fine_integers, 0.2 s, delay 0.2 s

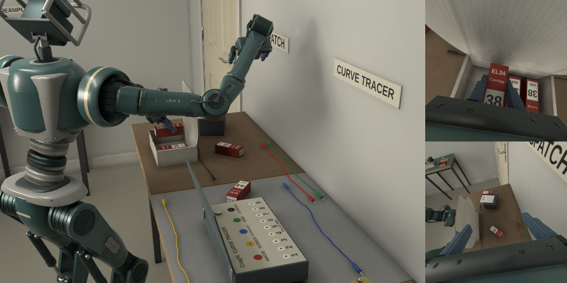R 549 -432 406, 56 53 -64, 69 -72 1, 110. L 515 -108 98, 45 -45 -77, -71 -71 0, 37. Base. Camera -961 -1182 785, 79 48 -38, 50 -86 -3
54890,-43246,40608,-24053,-9682,-11305,11000,51533,-10844,9849,25241,-10427,9166,3740,0,0,0

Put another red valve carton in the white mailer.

54888,-43274,40605,-24053,-9683,-11305,11000,51237,-11800,4395,25206,-10469,9172,3555,-10,-13,-1
